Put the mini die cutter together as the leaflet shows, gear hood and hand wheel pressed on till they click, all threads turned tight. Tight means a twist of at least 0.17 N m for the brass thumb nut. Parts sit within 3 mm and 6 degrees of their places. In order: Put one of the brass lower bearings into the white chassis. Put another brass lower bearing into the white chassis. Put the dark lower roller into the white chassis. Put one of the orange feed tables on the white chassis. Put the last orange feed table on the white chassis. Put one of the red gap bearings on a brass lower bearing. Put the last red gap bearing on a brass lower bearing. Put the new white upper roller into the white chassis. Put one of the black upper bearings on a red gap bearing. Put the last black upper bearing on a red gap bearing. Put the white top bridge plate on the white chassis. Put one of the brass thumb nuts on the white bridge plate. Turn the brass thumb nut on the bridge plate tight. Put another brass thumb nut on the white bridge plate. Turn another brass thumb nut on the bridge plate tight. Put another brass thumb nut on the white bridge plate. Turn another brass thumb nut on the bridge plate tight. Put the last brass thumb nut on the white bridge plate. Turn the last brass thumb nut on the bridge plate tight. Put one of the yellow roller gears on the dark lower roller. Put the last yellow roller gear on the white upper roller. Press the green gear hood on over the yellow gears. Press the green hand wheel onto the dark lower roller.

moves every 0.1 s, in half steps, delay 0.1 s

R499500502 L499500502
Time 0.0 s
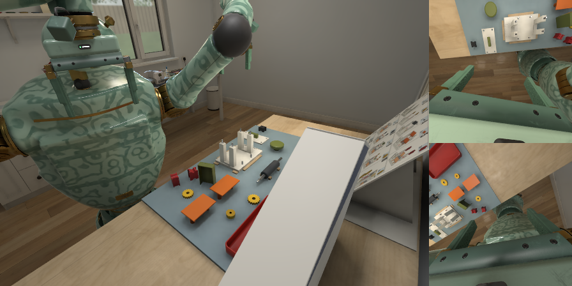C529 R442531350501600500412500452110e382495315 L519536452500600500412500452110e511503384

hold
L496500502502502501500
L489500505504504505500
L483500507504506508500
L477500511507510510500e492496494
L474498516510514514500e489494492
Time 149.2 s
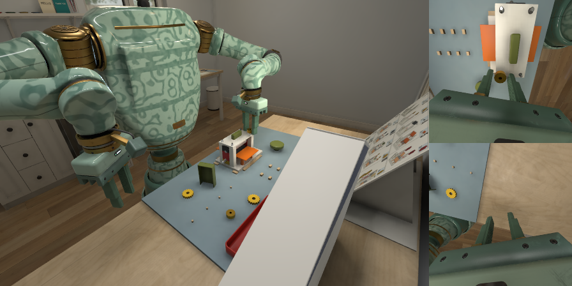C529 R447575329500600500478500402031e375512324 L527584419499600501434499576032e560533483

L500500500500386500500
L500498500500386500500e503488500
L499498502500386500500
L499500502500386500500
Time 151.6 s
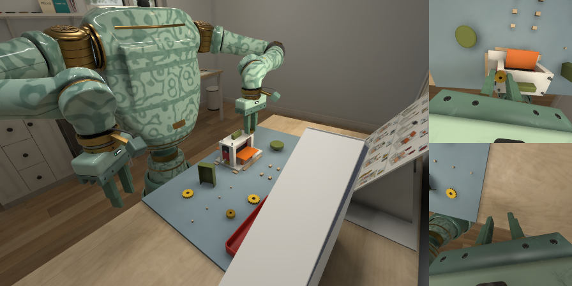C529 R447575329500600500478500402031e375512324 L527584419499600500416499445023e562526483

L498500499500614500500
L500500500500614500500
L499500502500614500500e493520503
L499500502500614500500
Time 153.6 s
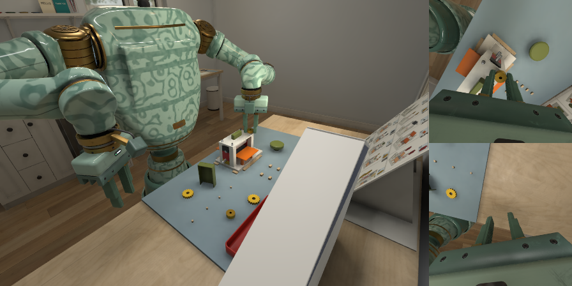C529 R447575329500600500478500402031e375512324 L528584419499600499593501463023e554546485

L497500500500614500500
L497500500500588500500
L497500500500546500500
hold
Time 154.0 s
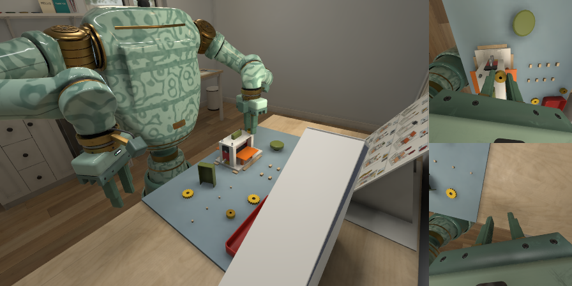C529 R447575329500600500478500402031e375512324 L528584419499600499551500414023e551550485

hold
hold
L497500500500498500510
L497500500500498500509
hold
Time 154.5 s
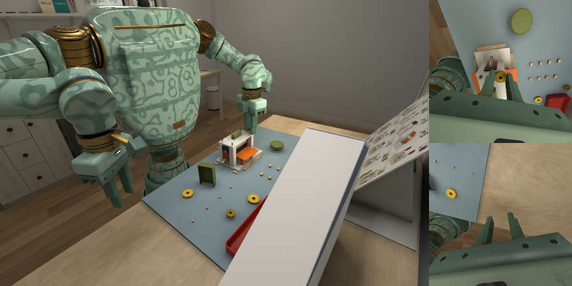C529 R447575329500600500478500402031e375512324 L528584419499600499546500411029e551550485

L500500500500500500500
L500500500500476500500
L500498500500432500500e507488500
L502498501500398500500
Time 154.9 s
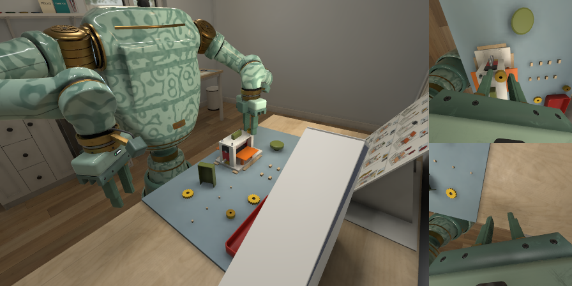C529 R447575329500600500478500402031e375512324 L527585418499600499551500414032e551550484

L502498501500386500500
L500500500500386500500e514478500
L500500500500386500500
L499498502500386500500
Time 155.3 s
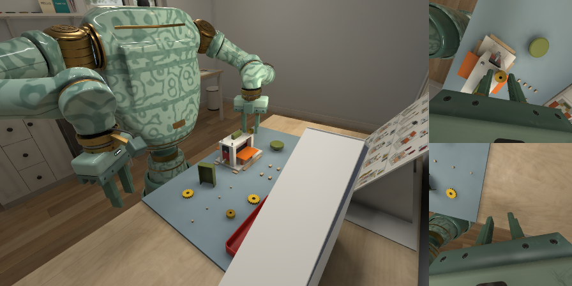C529 R447575329500600500478500402031e375512324 L527585418499600499596501473032e554545485

L499498502500386500500
L499498502500386500500e511482498
L500500500500386500500
L500500500500386500500
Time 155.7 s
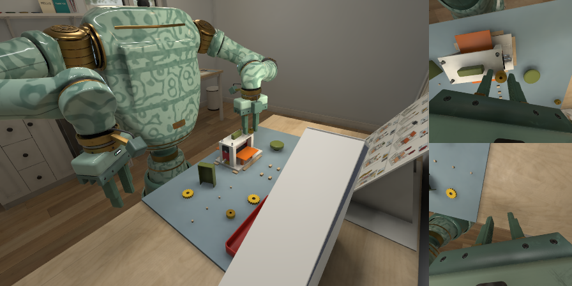C529 R447575329500600500478500402031e375512324 L527585419499600500585501553032e557541484

L500498500500386500500
L499498502500386500500e507482497
L500498500500386500500
L500500500500386500500
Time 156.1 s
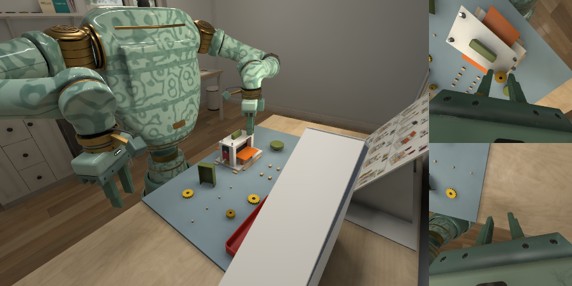C529 R447575329500600500478500402031e375512324 L527585419499600500519500598032e559536484

L500498500500386500500
L499498502500386500500e507484497
L499498502500386500500
L499500502500386500500
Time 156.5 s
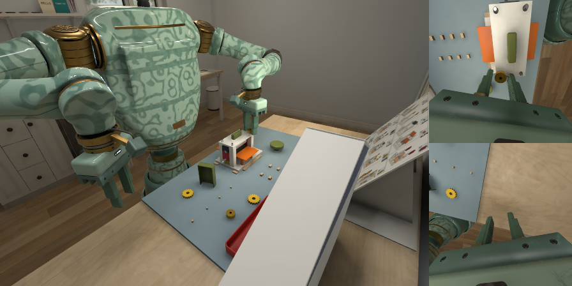C529 R447575329500600500478500402031e375512324 L527584419499600500441499581032e560532483

L500500500500386500500
L500500500500386500500
L500498500500386500500e503488500
L499498502500386500500
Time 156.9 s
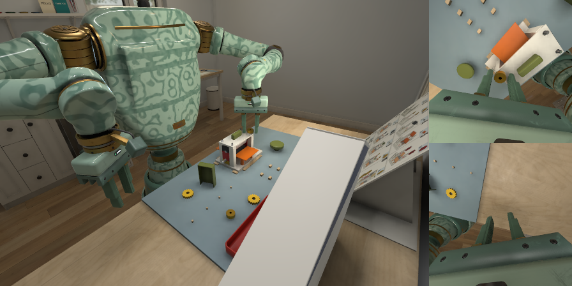C529 R447575329500600500478500402031e375512324 L527585419499600500401499512032e562528483

L499500502500386500500
L500500500500386500500
L500498500499386502500
L500498500499386502500
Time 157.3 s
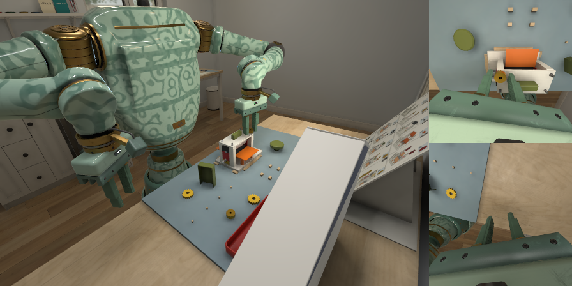C529 R447575329500600500478500402031e375512324 L527585419499600500424499435032e562525482

L499498502500386500500e503490500
L499500502500410500500
L498500499500454500500
hold
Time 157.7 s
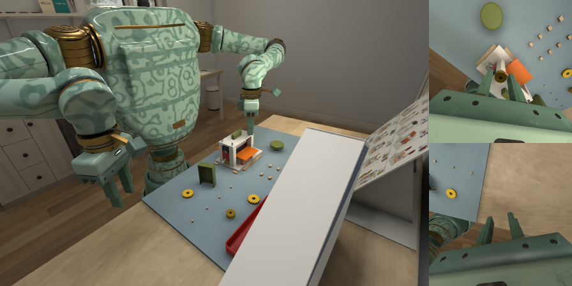C529 R447575329500600500478500402031e375512324 L527585419498600500490499401032e563523482

L500498500
hold
L499498502500500500468
hold
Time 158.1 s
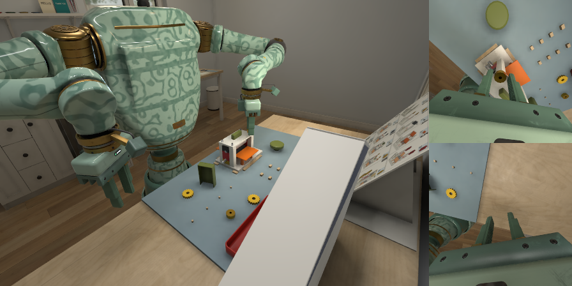C529 R447575329500600500478500402031e375512324 L527585419498600500495500400032e563523482

hold
L500500500
L500500500500526500500
L500500500500568500500
